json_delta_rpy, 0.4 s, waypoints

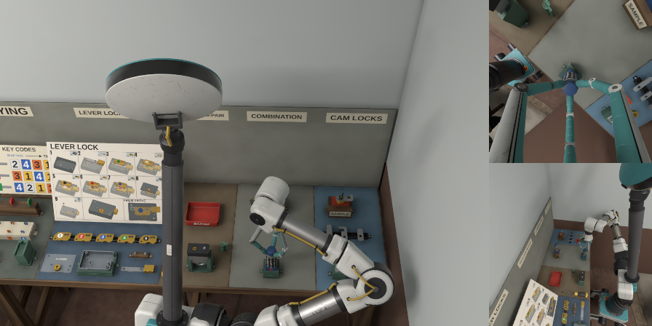R 445 -212 132, 0 1 -100, 45 -90 -1, 25, tips 0 -19 199, 16 9 199, -17 9 199. Base. Camera -536 -409 1668, 64 18 -74, 23 -97 -3

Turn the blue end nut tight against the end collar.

{"arm": {"position": {"x": -0.2, "y": 0.2, "z": 0.7}, "rotation": {"roll": 0.0, "pitch": 0.1, "yaw": -9.9}, "grip": 0.06, "thumb": {"thumb_x": 0.0, "thumb_y": 10.1, "thumb_z": -3.3}, "index": {"index_x": -14.0, "index_y": -8.0, "index_z": -5.0}, "middle": {"middle_x": 14.0, "middle_y": -8.0, "middle_z": -5.0}}}
